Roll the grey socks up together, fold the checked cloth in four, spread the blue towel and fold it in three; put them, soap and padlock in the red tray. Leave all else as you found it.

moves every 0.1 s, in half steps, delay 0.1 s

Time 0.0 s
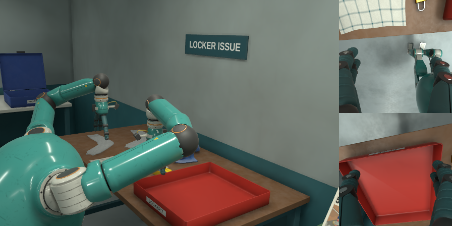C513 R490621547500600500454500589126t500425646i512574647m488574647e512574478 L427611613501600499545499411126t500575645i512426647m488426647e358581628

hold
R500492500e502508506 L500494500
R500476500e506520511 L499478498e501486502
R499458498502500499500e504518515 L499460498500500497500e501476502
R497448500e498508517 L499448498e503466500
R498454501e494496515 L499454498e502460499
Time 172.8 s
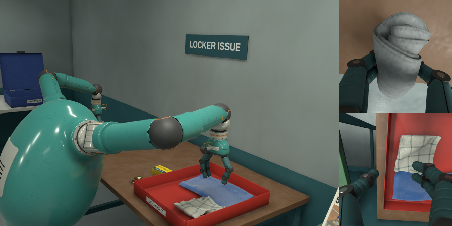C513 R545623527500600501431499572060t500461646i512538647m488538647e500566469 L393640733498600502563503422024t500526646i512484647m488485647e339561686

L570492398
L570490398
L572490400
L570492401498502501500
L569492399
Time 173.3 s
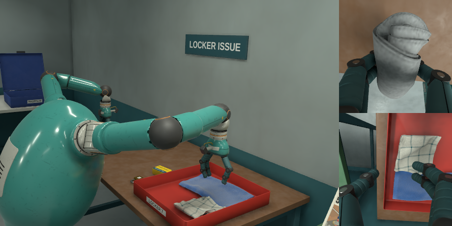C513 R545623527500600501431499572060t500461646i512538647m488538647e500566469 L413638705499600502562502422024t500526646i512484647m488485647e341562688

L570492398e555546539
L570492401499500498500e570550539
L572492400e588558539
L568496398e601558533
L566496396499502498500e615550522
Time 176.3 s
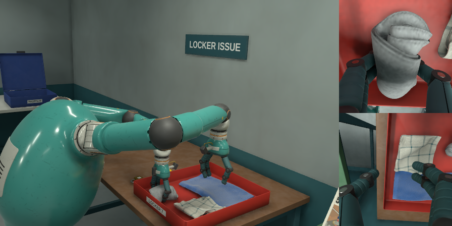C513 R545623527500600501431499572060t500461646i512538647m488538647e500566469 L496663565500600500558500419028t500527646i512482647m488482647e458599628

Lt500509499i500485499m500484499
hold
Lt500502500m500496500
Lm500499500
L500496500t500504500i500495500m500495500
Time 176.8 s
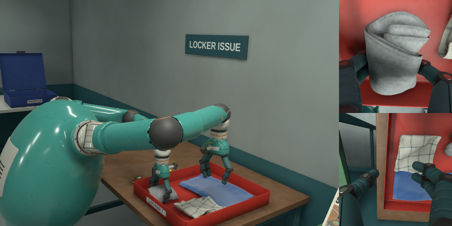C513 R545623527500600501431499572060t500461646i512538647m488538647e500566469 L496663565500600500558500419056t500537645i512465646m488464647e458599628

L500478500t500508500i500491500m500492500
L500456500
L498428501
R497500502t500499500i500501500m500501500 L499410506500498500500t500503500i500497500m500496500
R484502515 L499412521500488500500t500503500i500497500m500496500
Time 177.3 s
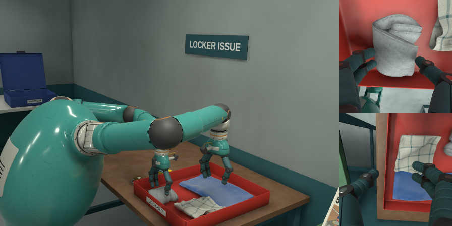C513 R545623527500600501431499572060t500461646i512538647m488538647e500566469 L496651565500600499558500419071t500545645i512457646m488457647e458594629

R464506532 L497426542500476500500m500497500
R437508556i500501500m500501500 L496454571500458500500
R416510575 L495478592500442500500
R406512582 L492492602501434502500
R406514585 L494496600501434502500
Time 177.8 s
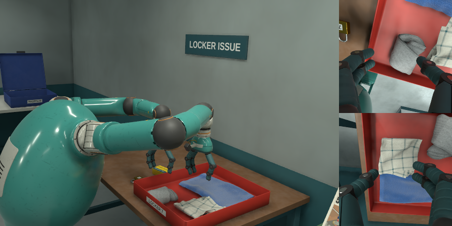C513 R530626541500600500431500572061t500460646i512539647m488539647e502567471 L495637582501600499584499445076t500547645i512454646m488454647e456586643

R409516585 L496498594500434500500
R410518587e552516571 L499502587500436500500
R414522589501502502500 L500504578500442500500e470512553
R417524592 L500508568500448500500
R421528594500504500500 L502512559501452502500
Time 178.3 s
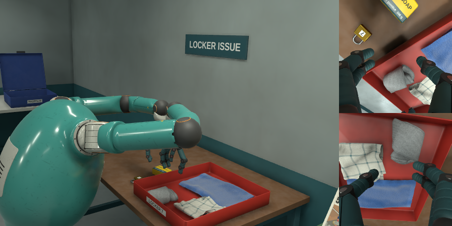C513 R505631565500600500431500572061t500460646i512539647m488539647e515572488 L494637606501600499600499501076t500547645i512454646m488454647e447587662

R425530596500504500500 L503512553501452502500
R425532596501504502500 L503514550500452500500
R423530597501504502500e512522640 L504516548500452500500
R425530596500504500500 L505516546500452500500
R425532596 L505518546500450500500
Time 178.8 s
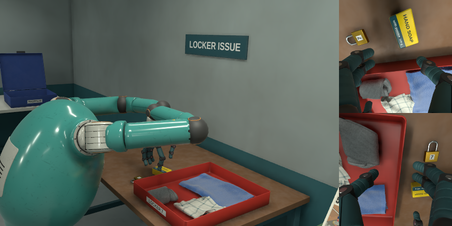C513 R485639591500600500433500575061t500460646i512539647m488539647e524580524 L495641620500600499589500545076t500547645i512454646m488454647e441590671

R425532596501504502500 L504516545502452499500
R428530590 L503514543502456499500
R457518556 L502508526500472500500
R485506519502500499500 L502504509
hold
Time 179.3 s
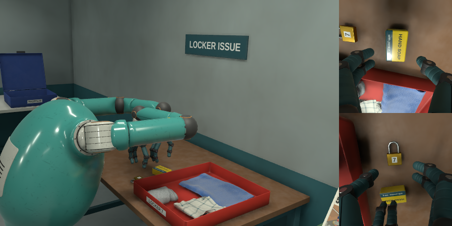C513 R469646611500600499435500576061t500460646i512539647m488539647e518586556 L495644630501600499568500573076t500547645i512454646m488454647e437592676

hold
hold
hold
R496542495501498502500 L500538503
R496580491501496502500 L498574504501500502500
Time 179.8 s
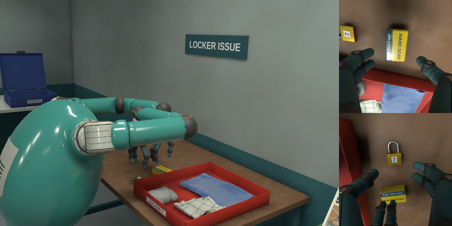C513 R469646611500600500435500576061t500460645i512539647m488539647e518586556 L496645630501600500568500573076t500547645i512454646m488454647e437592676

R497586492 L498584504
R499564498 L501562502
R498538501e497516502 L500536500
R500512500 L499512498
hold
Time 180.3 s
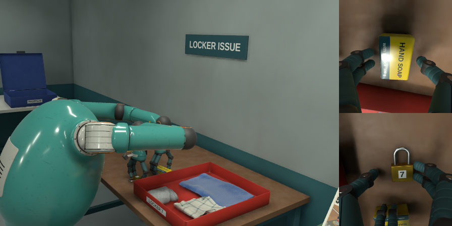C513 R468663610500600500434499575062t500460646i512540647m488540647e518597555 L495661630500600500568500573076t500547645i512454646m488454647e436601675

hold
R498500501t500504500i500499500m500499500 L500500500t500495500i500504500m500504500
R495500506t500512500i500499500m500499500 Lt500488500i500512500m500512500
R493500508t500512500 Lt500488500i500512500m500512500
R493500508t500512500 Lt500488500i500512500m500512500
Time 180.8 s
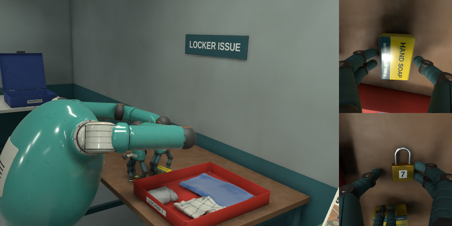C513 R468663611500600500434499575056t500467646i512541647m488541647e517597556 L495662630500600500568500573062t500540645i512461646m488461647e436601675

R493500508t500512500 Lt500488500i500512500m500512500
R492500506t500506500 Lt500499500i500501500m500504500
Rt500501499i500496500m500496500 Lt500495499i500503499m500503499
Rt500506497i500489499m500489499 Lt500489497i500507498m500506498
Rt500511495i500486498m500486498 Lt500485496i500510498m500509498
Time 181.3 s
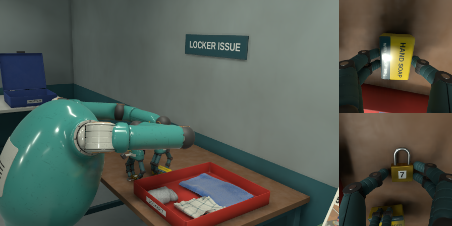C513 R466664612500600500434499575043t500479645i512539647m488539647e516597558 L495661630500600500568500573052t500535646i512466647m488467647e436601675

Rt500510497 Lm500510498
Rt500511497i500490499m500490499 Lt500486497i500511498m500511498
Ri500491499m500491499
R500490500 L500492500
R500450500 L500450500
R502406499 L502404499
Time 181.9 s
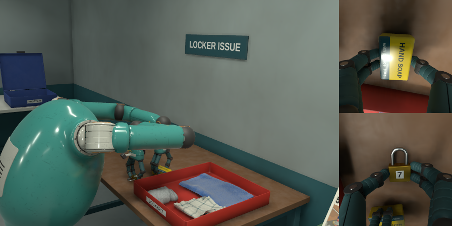C513 R466663612500600500434500575035t500481645i512534646m488534646e516596558 L495661630500600500568500573050t500534645i512467646m488467647e436601675

R508394491 L502392493
R521408479 L505408486500502500500
R544438456498502501500 L512440473500504500500
R566466432498504501500 L518468458500506500500
R578484418498504501500e530482384 L522484450501506502500
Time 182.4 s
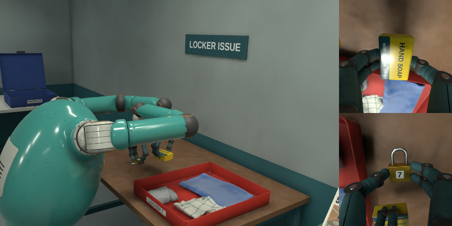C513 R471640607500600501434499575035t500481645i512534646m488534646e520583551 L496638627500600500569500572050t500534645i512467646m488467647e439588674

R581490415500504500500e519480377 L523490447500506500500
R577492413499504498500 L523492447500506500500
R573494411499504498500 L522494450500506500500
R569496406 L521496449500508500500
R565498404500504500500 L521498449500506500500
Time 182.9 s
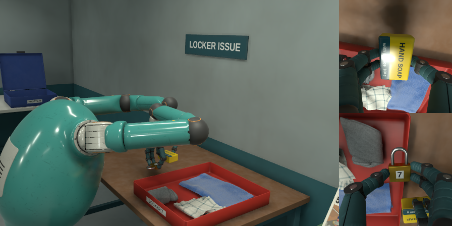C513 R492637584500600500437500578035t500481645i512534646m488534646e524579517 L503635613500600500573500568050t500534645i512467646m488467647e447586662

R559500399 L522500450500506500500
R554502396500504500500 L521502451499506498500
R550504394 L519504453500506497500
R547504391499504498500 L519504453502506499500
R544504390497504500500 L521506451500506500500
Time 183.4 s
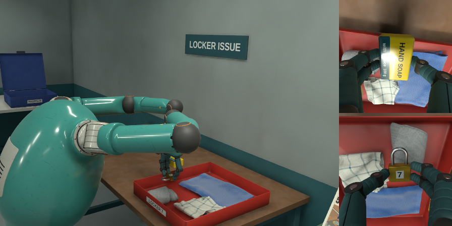C513 R507638556499600501439499580035t500481645i512534646m488534646e512574482 L509635600500600500577500563050t500534645i512467646m488467647e454585649

R541510396498504501500 L520510454500506500500
R533532414 L515532463500504500500
R524556439499502498500 L511556474499504498500
R514582469 L507584487
R505594491 L505596496
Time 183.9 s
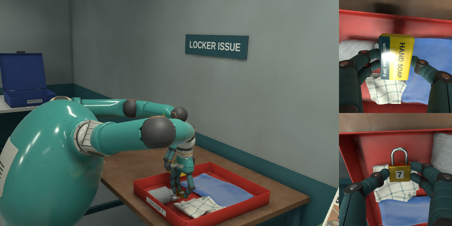C513 R517645531499600500442500581035t500481645i512534646m488534646e495565464 L513643589500600501580500560050t500534645i512467646m488467647e457588638

R500580500 L500582500
R498554501t500508497i500493499m500493499 L500552500500500500500t500490498i500509499m500509499
R498526501t500503499i500498500m500498500 L499524498t500497500i500503500m500503500
Rt500499500i500501500m500501500 Lt500501500i500499500m500499500
Rt500498500i500502500m500502500 Lt500502500i500498500m500498500
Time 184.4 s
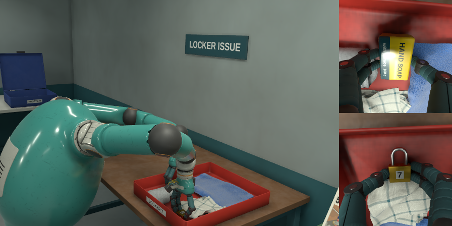C513 R518662530500600500442500581036t500481645i512534646m488534646e500571467 L514660588500600500581499559051t500534645i512466647m488466647e457598636

R500502500501500502500t500497500i500503500m500503500 Lt500503500i500496500m500496500
Rt500496500i500504500m500504500 Lt500503500i500496500m500495500
Rt500485500i500506500m500506500 Lt500506500i500495500m500494500
Rt500486501i500503500m500503500 Li500496500m500496500
Ri500499500m500499500 Lt500503500
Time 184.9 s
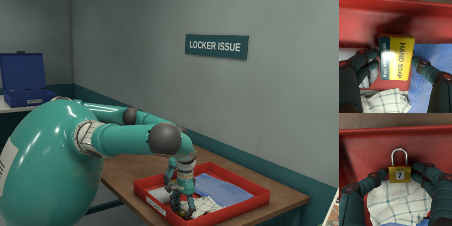C513 R518663530499600500442499581048t500474645i512539647m488538646e499571467 L514661588500600500581499559061t500539646i512462647m488461647e457598636

Ri500496500m500496500
R500494500i500496500 L500494500
R500466500 L500466500
R500434500 L501434502
R500418500 L500418503
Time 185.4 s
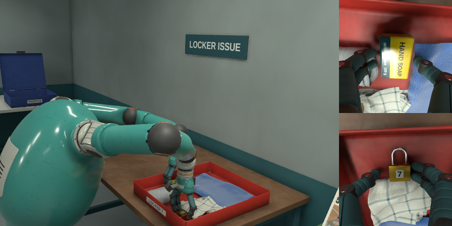C513 R518660530499600500442499582056t500464646i512536647m488536647e498569466 L514658589500600500581500559065t500542646i512459647m488459647e457596637

R503416500 L498416504
R512410499 L496414511
R523406497 L492410519
R532400498 L488406530
R539396498 L484402535
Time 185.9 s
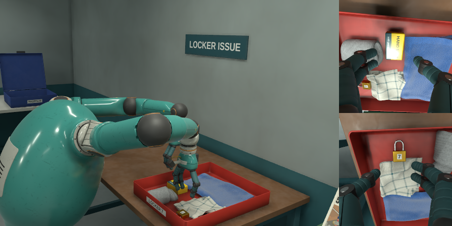C513 R520636530500600500442499581055t500464646i512536647m488536647e492562463 L513634591501600500581499559065t500542646i512459647m488459647e457584640

R542396498 L482402539e485430527
R539402498 L484408538e479426526
R524438499 L490442523e487454513
Le497482500
hold
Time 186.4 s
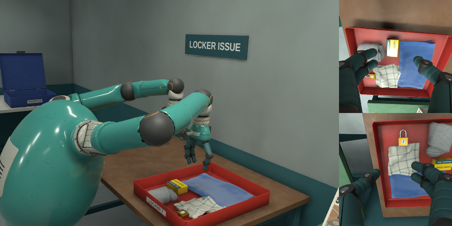C513 R529611530499600501442499581055t500464646i512536647m488536647e494563465 L509611600501600500580499559066t500542646i512459647m488459647e452568646

R502502499
hold
hold
hold
L500500500
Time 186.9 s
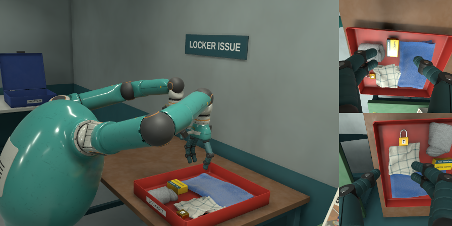C513 R530611529499600500442499581055t500464646i512536647m488536647e494563465 L509611600500600500580500559066t500542646i512459647m488459647e452567646

hold
hold
hold
hold
hold
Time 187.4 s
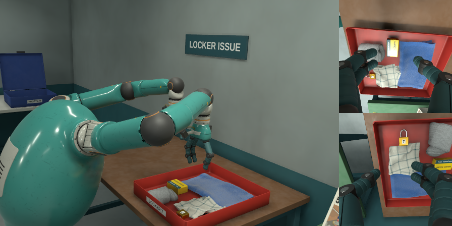C513 R530611529499600500442499581055t500464646i512536647m488536647e494563465 L509611600500600500580500559066t500542646i512459647m488459647e452567646

done
